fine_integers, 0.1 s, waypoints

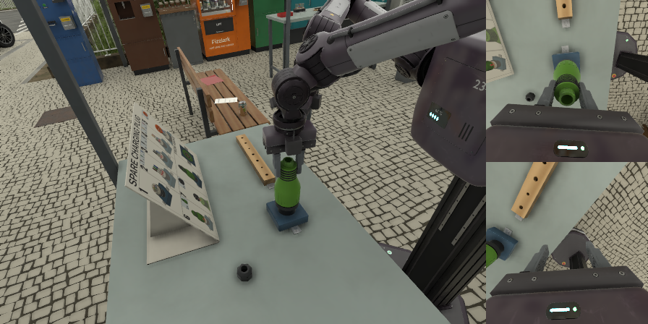R 385 -252 149, 0 0 -100, -57 -82 0, 72. L 496 -32 173, 0 0 -100, -100 -2 0, 42. Base. Camera 632 435 583, -5 -79 -62, -99 13 -9
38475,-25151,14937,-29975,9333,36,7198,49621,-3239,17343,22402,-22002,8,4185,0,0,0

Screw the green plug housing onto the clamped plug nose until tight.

38481,-25086,14923,-30040,9313,16,7198,49580,-3111,17302,19482,-24619,-15,3210,12,-12,3
